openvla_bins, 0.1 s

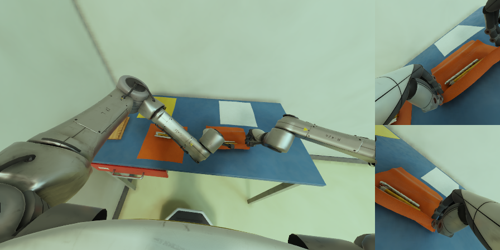R 344 108 704, 1 64 77, 10 -76 64, 0, tips 18 46 132, 24 61 135, 6 59 134, -12 56 132. L 124 109 711, 1 65 76, -10 76 -64, 0, tips 18 -46 132, 25 -60 135, 7 -60 134, -11 -57 131. Base. Head 6 50. Camera 796, 0 -64 -77

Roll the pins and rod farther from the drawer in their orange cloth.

128 126 130 128 128 128 1 128 128 128 128 128 128 128 128 128 128 128 128 128 125 130 128 128 128 1 128 128 128 128 128 128 128 128 128 128 128 128 128 128 128 128 128
